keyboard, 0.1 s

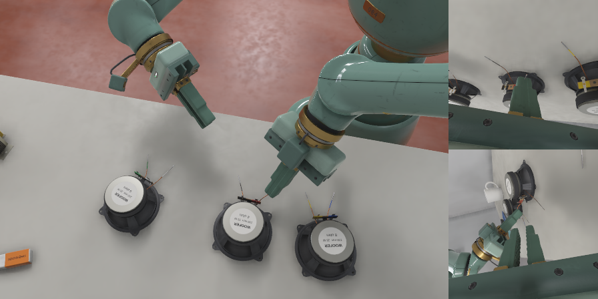R -46 536 358, 58 41 -70, -33 91 26, 11. L 68 584 250, -42 84 -34, 67 4 -74, 0. Camera 631, -2 87 49, 100 3 0

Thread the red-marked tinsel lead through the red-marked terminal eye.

L> f1 s1 z20
